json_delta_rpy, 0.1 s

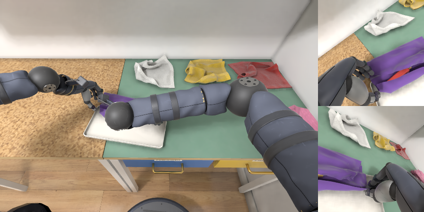R 447 70 844, 9 -5 -99, 84 -54 10, 0, tips 13 39 125, 19 51 126, 4 48 126, -13 47 122, -28 49 109. L 501 292 858, -11 -19 -98, -99 10 9, 42, tips 15 -18 124, 21 -75 125, 4 -76 125, -12 -76 121, -27 -78 109. Base. Head 5 52. Camera 125 7 1347, 61 5 -79, 9 -100 0

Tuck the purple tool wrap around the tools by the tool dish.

{"right": {"position": {"x": -0.8, "y": 0.3, "z": -0.5}, "rotation": {"roll": 0.5, "pitch": 0.1, "yaw": 3.0}}, "left": {"position": {"x": -1.6, "y": 0.3, "z": -2.6}, "rotation": {"roll": 1.5, "pitch": 0.3, "yaw": 0.0}, "grip": 0.41, "thumb": {"thumb_x": -0.1, "thumb_y": -3.3, "thumb_z": 0.0}, "index": {"index_x": 0.0, "index_y": 1.1, "index_z": 0.0}, "middle": {"middle_x": 0.0, "middle_y": 1.1, "middle_z": 0.0}, "ring": {"ring_x": 0.0, "ring_y": 1.1, "ring_z": 0.0}, "little": {"little_x": 0.1, "little_y": 2.2, "little_z": 0.0}}}
